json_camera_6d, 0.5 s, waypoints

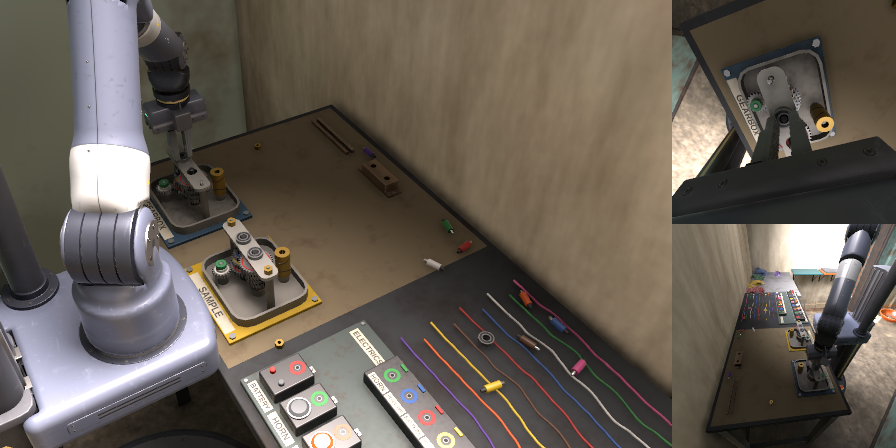R -313 -147 1383, -2 74 67, 85 -34 40, 15. Base. Camera 939, 1 -75 -67
{"arm": {"position": [-0.313, -0.147, 1.383], "rotation": [-0.529, -0.574, 0.625, 0.849, -0.342, 0.403], "gripper": 0.015}, "base": [0.000, 0.000, 0.000]}

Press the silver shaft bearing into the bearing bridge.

{"arm": {"position": [-0.314, -0.131, 1.395], "rotation": [-0.529, -0.574, 0.625, 0.849, -0.342, 0.404], "gripper": 0.015}, "base": [0.000, 0.000, 0.000]}
